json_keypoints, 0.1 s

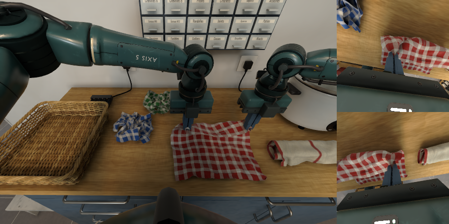R 422 -256 1024, 1 0 -100, 0 -100 0, 2. L 421 -59 1022, 1 0 -100, 1 -100 0, 2. Base. Head 0 42. Camera 113 0 1358, 74 0 -67, 0 -100 0
{"right": {"points": [420.6, -256.0, 1143.6, 422.0, -244.8, 1023.6, 422.0, -266.6, 1023.5]}, "left": {"points": [420.0, -59.4, 1142.2, 421.4, -70.0, 1022.2, 421.2, -48.2, 1022.2]}, "base": [0.0, 0.0, 0.000], "head": [0.001, 0.733]}

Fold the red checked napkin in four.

{"right": {"points": [403.7, -259.1, 1139.6, 404.8, -248.9, 1019.6, 404.8, -268.9, 1019.6]}, "left": {"points": [403.8, -61.5, 1138.3, 404.3, -71.2, 1018.3, 404.1, -51.2, 1018.3]}, "base": [0.0, 0.1, 0.000]}
